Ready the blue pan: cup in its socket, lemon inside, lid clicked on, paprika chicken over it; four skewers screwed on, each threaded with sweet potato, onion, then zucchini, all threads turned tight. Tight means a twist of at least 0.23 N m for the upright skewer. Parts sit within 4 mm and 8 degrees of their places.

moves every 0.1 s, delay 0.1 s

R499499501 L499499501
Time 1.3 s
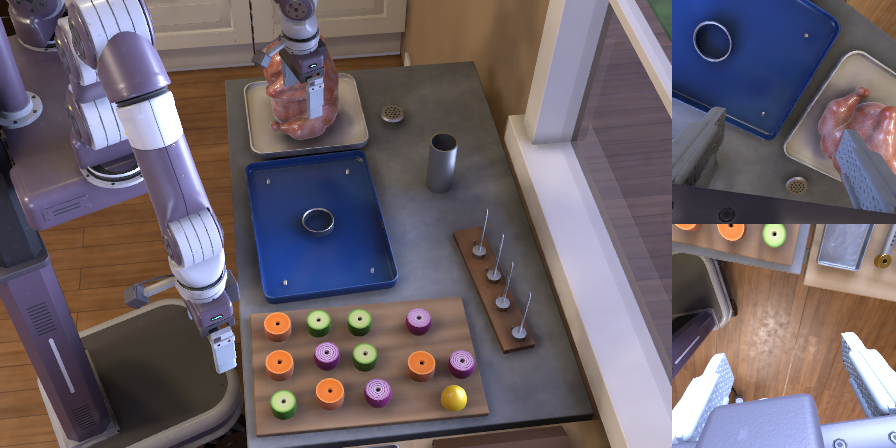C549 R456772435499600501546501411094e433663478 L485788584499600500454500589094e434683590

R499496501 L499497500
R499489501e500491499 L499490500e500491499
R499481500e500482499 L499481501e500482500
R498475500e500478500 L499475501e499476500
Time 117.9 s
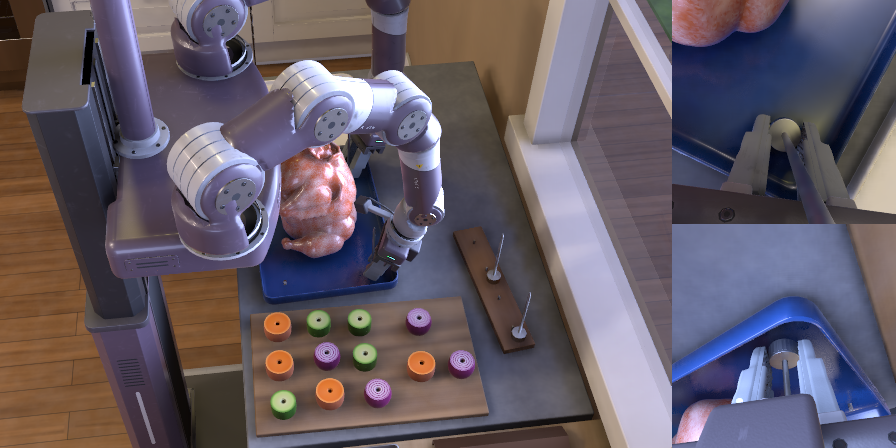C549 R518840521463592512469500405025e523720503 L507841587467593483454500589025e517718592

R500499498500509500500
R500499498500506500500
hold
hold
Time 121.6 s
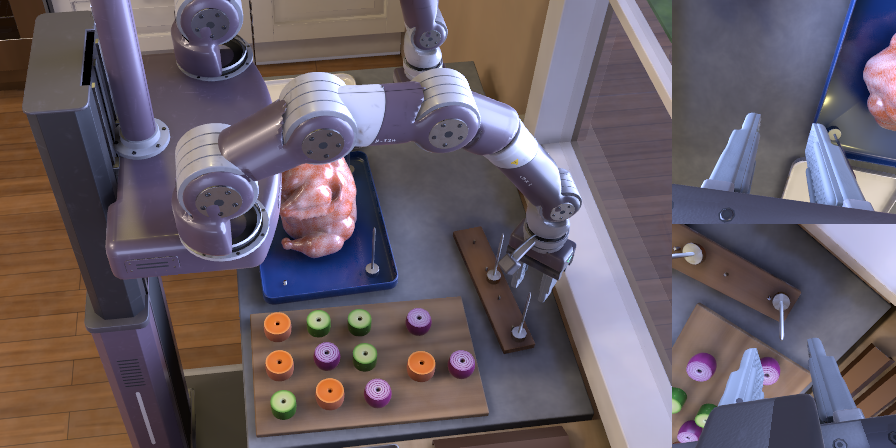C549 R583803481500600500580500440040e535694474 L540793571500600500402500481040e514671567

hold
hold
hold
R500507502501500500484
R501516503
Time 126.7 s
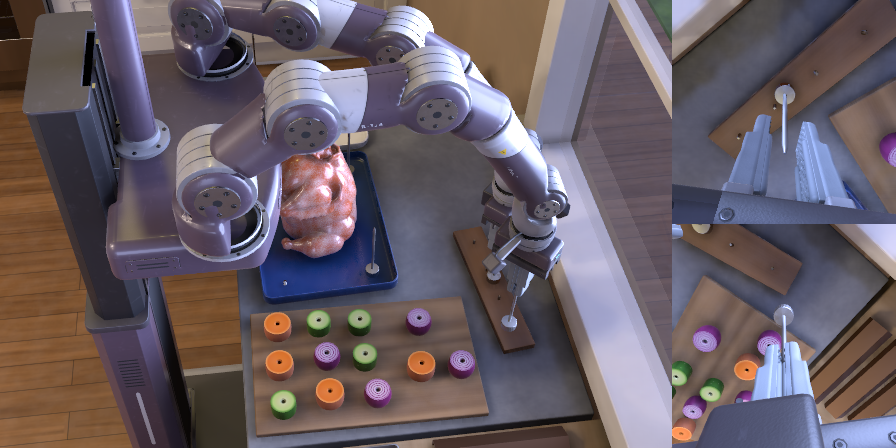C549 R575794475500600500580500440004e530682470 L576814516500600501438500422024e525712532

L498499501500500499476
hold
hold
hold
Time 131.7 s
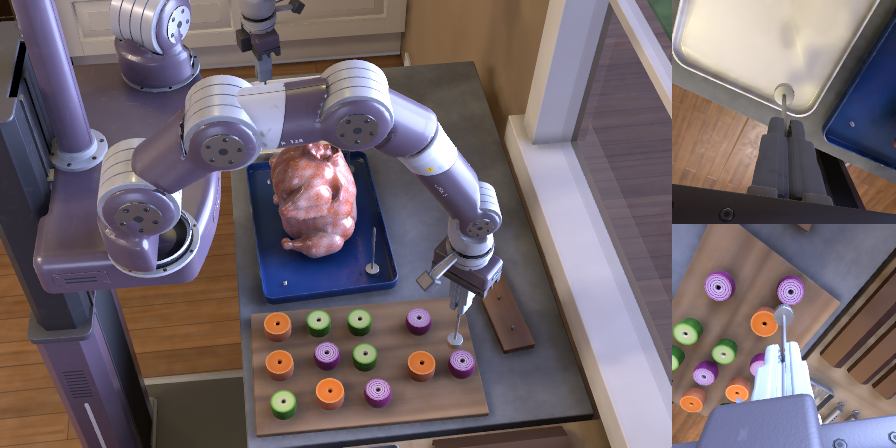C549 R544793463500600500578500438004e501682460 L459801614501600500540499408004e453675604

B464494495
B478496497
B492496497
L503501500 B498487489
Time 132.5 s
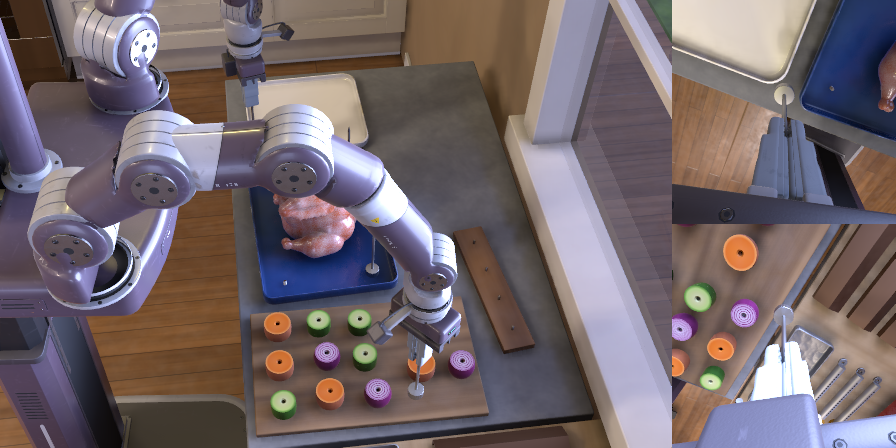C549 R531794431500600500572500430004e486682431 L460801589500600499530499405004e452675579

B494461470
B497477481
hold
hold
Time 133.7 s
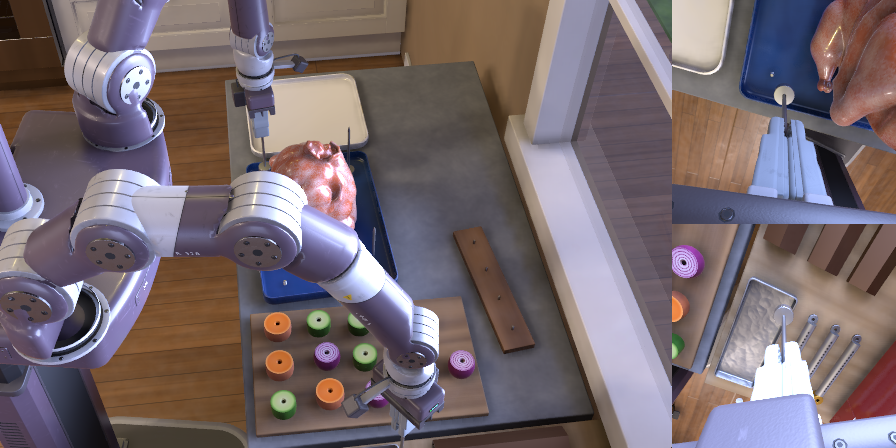C549 R525794413500600500567500426004e481682416 L465802575500600499525499403004e456675566

R491499512500493500500 L500508499
R484499526500484500500 L500517499501500500500
R477499541500475500500 L500519500
R473500550500467500500 L501514501
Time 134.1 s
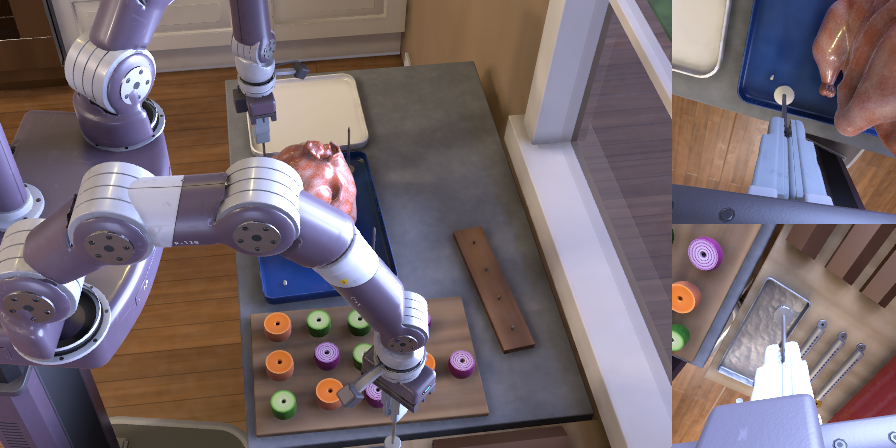C549 R520794423501600500582499442004e479679423 L465807575500600500525500403004e458681568

R471500551500463500500 L500507500
R472500549501462501500 L499502499
R474501544501462501500
R476502542501461500500
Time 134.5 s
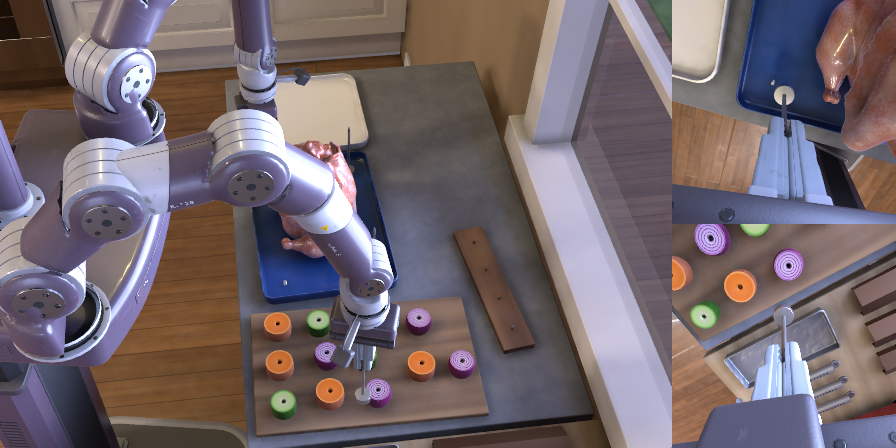C549 R509794444500600500600500494004e474676436 L465810575500600500525500403004e459683568

R477501542500461500500
R477502542500462500500
R476503541500462501500
R476503541501461501500
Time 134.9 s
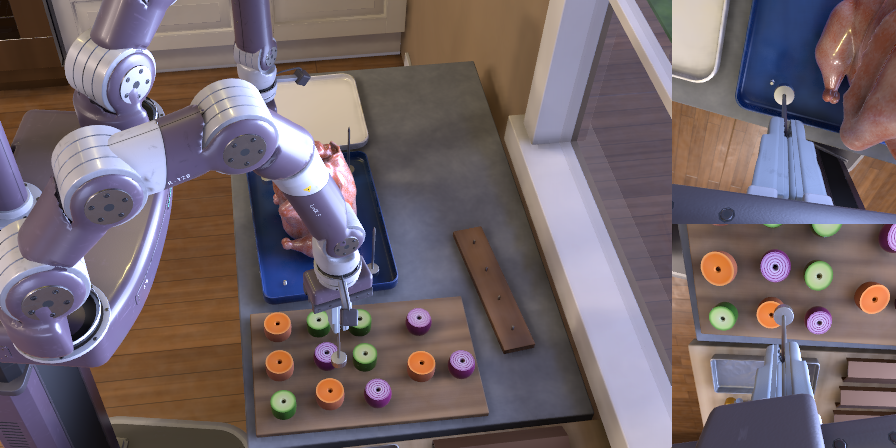C549 R499795462500600499587500549004e470675449 L465810575500600500525500403004e459683568

R477504540501461500500
R478505540501461500500
R477506542501461500500
R476508544501462500500
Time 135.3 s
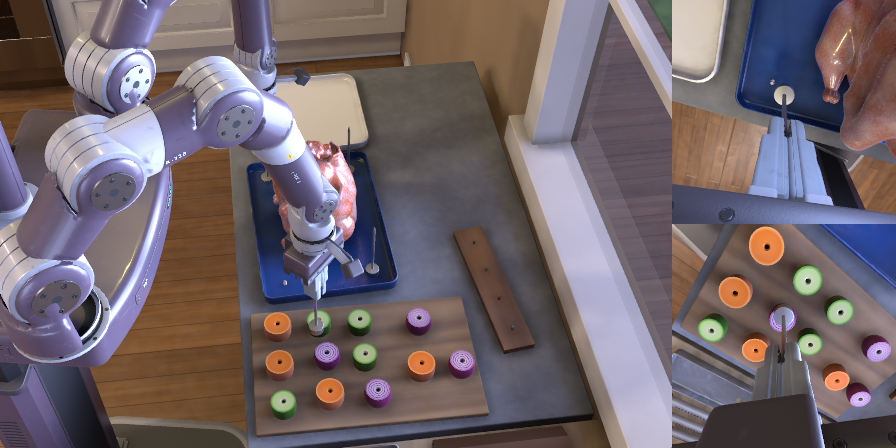C549 R490798479500600500546500589004e464678461 L465810575500600500525500403004e459683568

R475511546501462500500
R474514547500462500500
R474517545501466500500
R477518540501471500500
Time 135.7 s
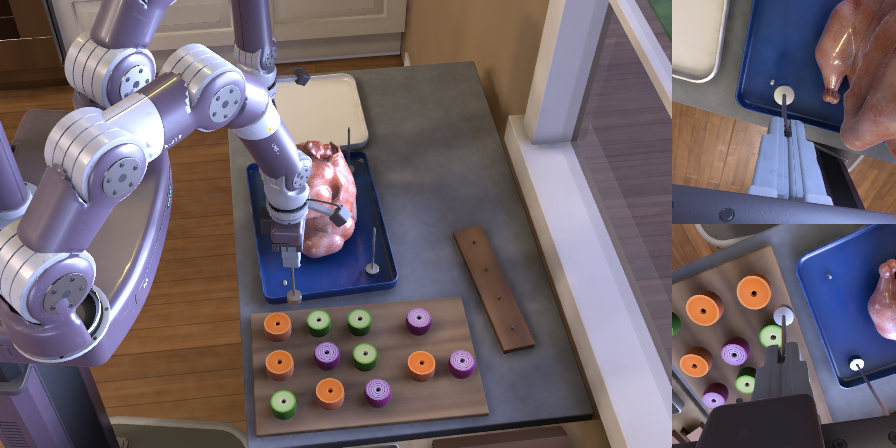C549 R479804499500600499494501600004e457685474 L465810575500600500525500403004e459683568

R483515531501479500500
R488511520501487500500
R494505509501494500500
hold
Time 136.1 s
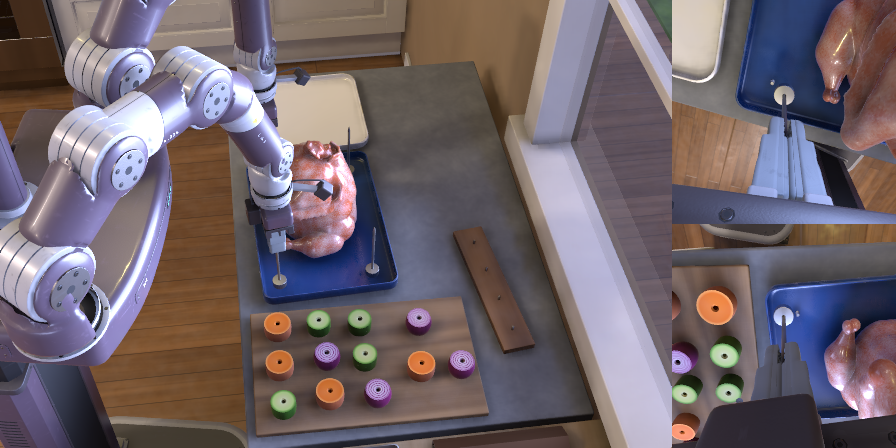C549 R474809509500600500473500596004e453691480 L465810575500600500525500403004e459683567

R499499500
hold
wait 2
R499499498
hold
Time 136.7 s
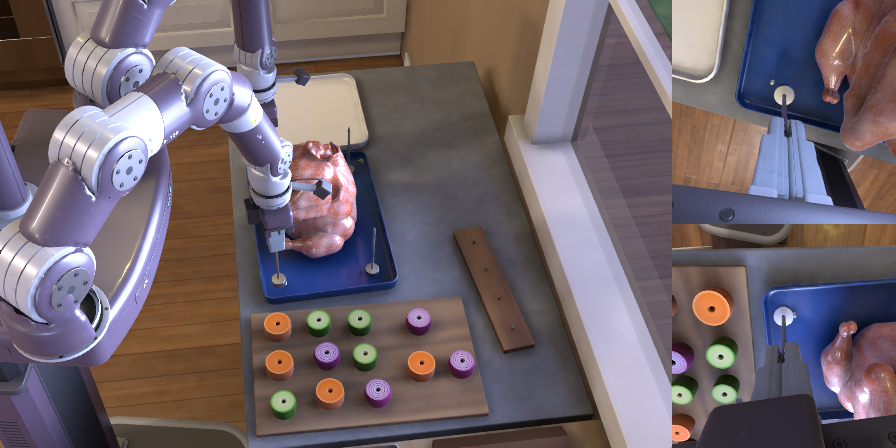C549 R474809509500600500472500596004e453691480 L465810575500600500525500403004e459683568

R499499498
hold
hold
R503502507 L499501508
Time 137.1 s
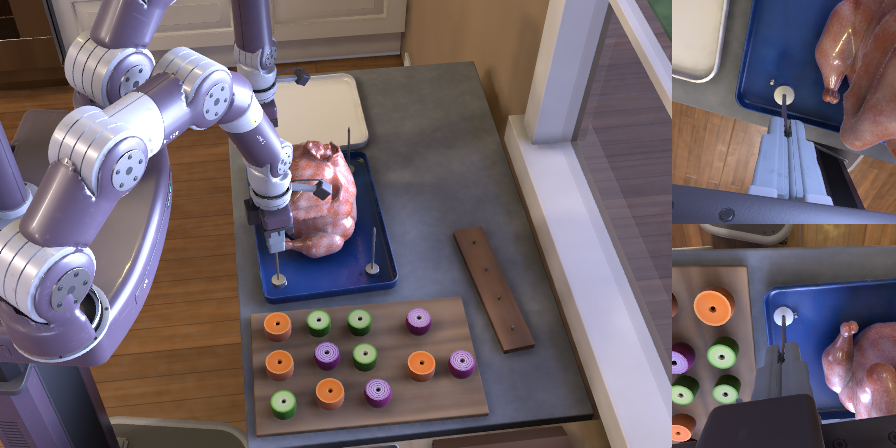C549 R474809508500600500473500596004e453691480 L465810575500600500525500403004e459683567

R507505514 L499504515
R506507512 L499507512
R502508506 L499508505
R500507501 L499506500
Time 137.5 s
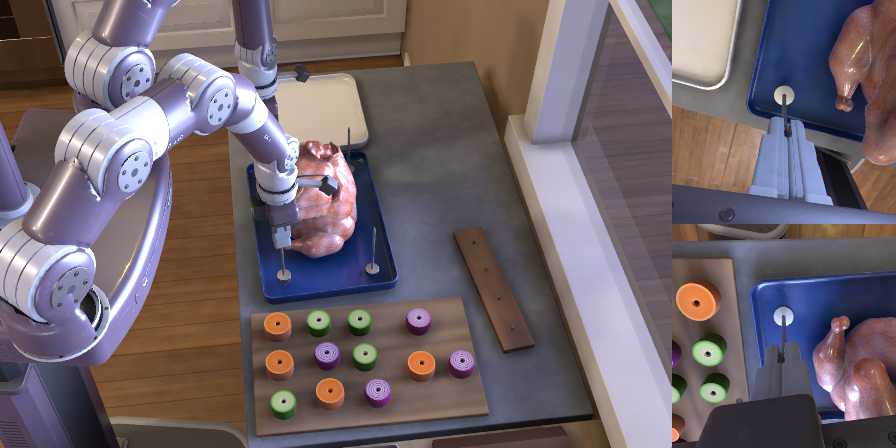C549 R477812513500600500472500596004e454696482 L465813580500600500525500403004e458686571

R499505499 L499504499
R499503498 L499502498e507503509
L499500499e507501508
Le507500508
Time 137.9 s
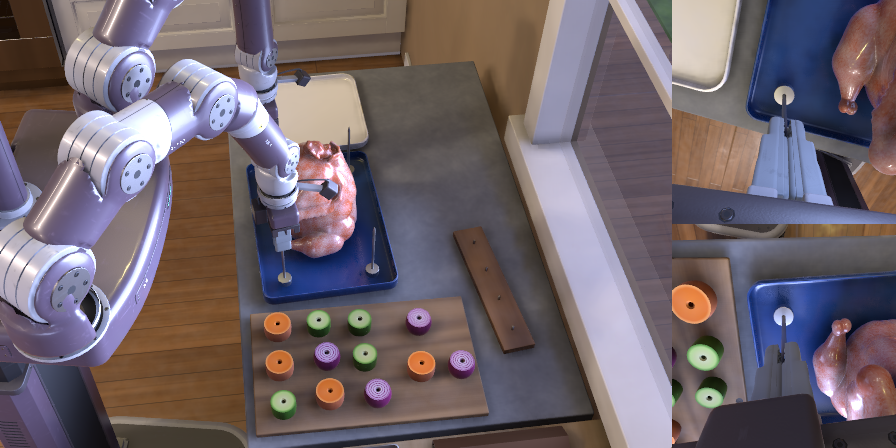C549 R477814513500600500473500596004e454698482 L465814580500600500525500403004e459687572

R499499499 Le507500508
Le508500509
Le508499509
L499499499
hold
R499500499
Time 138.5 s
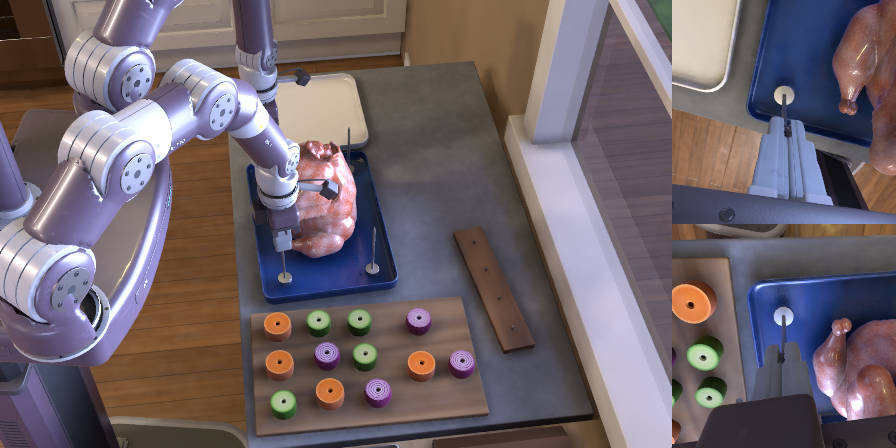C549 R477814513500600500473500596004e454697482 L465814580500600500525500403004e459687572

hold
hold
hold
L499497499
L499495499
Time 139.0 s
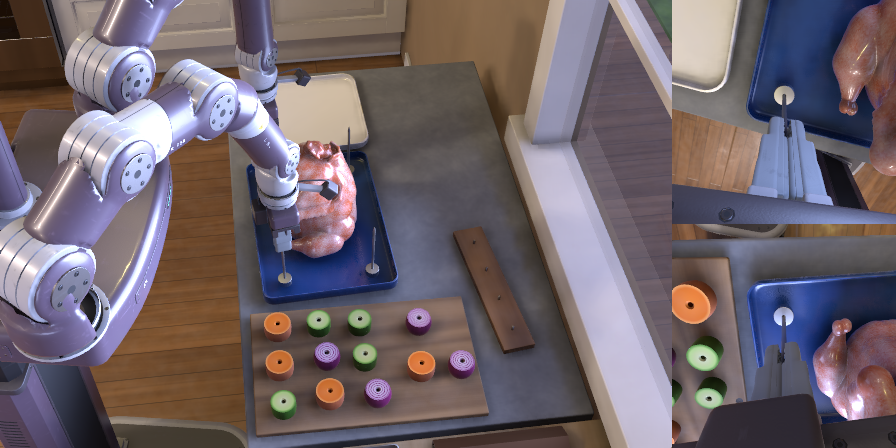C549 R477814513500600500473500596004e454698482 L465814580500600500525500403004e459687572

Le505497506
Le505499507
Le505500506
Le504500506
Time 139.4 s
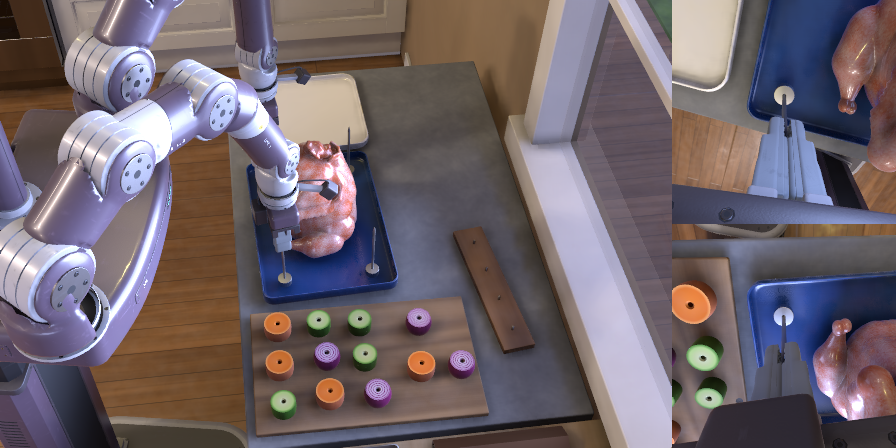C549 R477814513500600500473500596004e454698482 L465813580500600500525500403004e459686572

Le504500506
Le504500506
Le504500506
Le504500506
L499497499
L499490497
L499485494
L499489489
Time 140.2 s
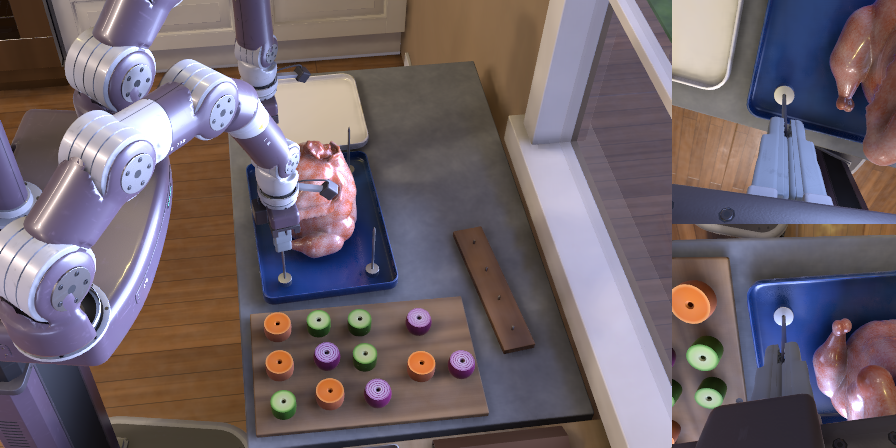C549 R477814513500600500473500596004e454698482 L465810579500600500525500403004e459683571

L499497485
L499501488500500501500
hold
hold
